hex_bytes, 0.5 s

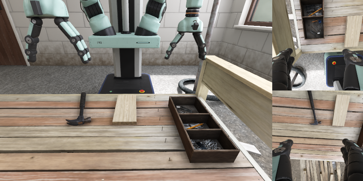R -259 115 450, 0 100 0, 100 0 1, 152, tips 0 -92 177, 15 90 178, -15 90 178. L 254 172 698, 0 100 0, -100 0 -1, 152, tips 0 92 177, 15 -91 178, -15 -91 178. Camera 823, 0 48 88, 100 0 0

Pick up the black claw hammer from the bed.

8717E88E28018017BE0DB80087380180078E80180078E801800800800800800800000800800800800800800800800800
